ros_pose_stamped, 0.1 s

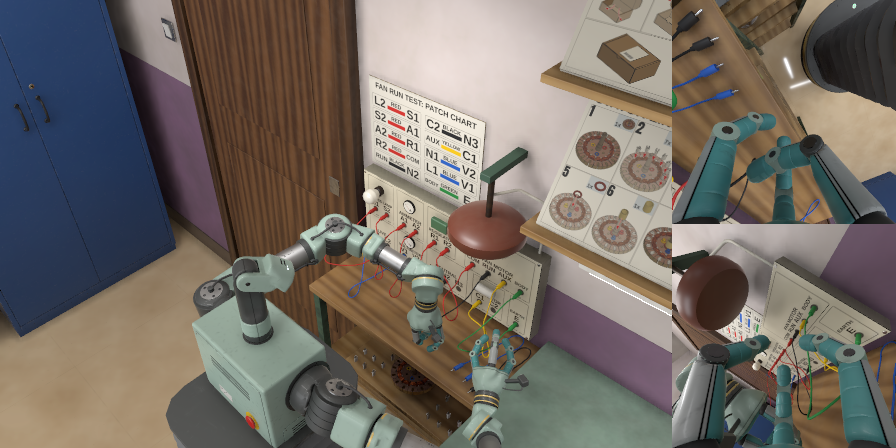R 539 -278 228, 82 49 28, 23 17 -96, 39, tips 0 -28 147, 24 14 147, -24 13 147. L 468 -96 114, -8 -2 -100, -100 -2 9, 29, tips 0 -28 102, 17 -9 146, -17 -10 147. Base. Camera -454 -900 1551, 49 60 -63, 74 -67 -7
right_pose: {position: {x: 0.5395, y: -0.2784, z: 0.2280}, orientation: {x: -0.518, y: 0.303, z: -0.385, w: 0.701}}
right_gripper: {position: 0.0395}
right_thumb: {thumb_x: 0.0000, thumb_y: -0.0277, thumb_z: 0.1467}
right_index: {index_x: 0.0243, index_y: 0.0141, index_z: 0.1469}
right_middle: {middle_x: -0.0239, middle_y: 0.0135, middle_z: 0.1467}
left_pose: {position: {x: 0.4679, y: -0.0961, z: 0.1141}, orientation: {x: 0.713, y: -0.700, z: -0.025, w: 0.035}}
left_gripper: {position: 0.0286}
left_thumb: {thumb_x: 0.0000, thumb_y: -0.0281, thumb_z: 0.1020}
left_index: {index_x: 0.0171, index_y: -0.0094, index_z: 0.1464}
left_middle: {middle_x: -0.0166, middle_y: -0.0097, middle_z: 0.1468}
base: {forward: 0.0000, left: 0.0000, turn_left: 0.000}

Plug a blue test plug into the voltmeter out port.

right_pose: {position: {x: 0.4955, y: -0.3067, z: 0.2168}, orientation: {x: -0.591, y: 0.225, z: -0.283, w: 0.721}}
right_gripper: {position: 0.0392}
right_thumb: {thumb_x: 0.0000, thumb_y: -0.0278, thumb_z: 0.1467}
right_index: {index_x: 0.0244, index_y: 0.0141, index_z: 0.1469}
right_middle: {middle_x: -0.0241, middle_y: 0.0136, middle_z: 0.1468}
left_pose: {position: {x: 0.5089, y: -0.1348, z: 0.0715}, orientation: {x: 0.673, y: -0.740, z: 0.003, w: 0.002}}
left_thumb: {thumb_x: 0.0000, thumb_y: -0.0280, thumb_z: 0.1020}
left_index: {index_x: 0.0170, index_y: -0.0091, index_z: 0.1469}
left_middle: {middle_x: -0.0164, middle_y: -0.0097, middle_z: 0.1468}
base: {forward: 0.0001, left: 0.0000, turn_left: 0.000}
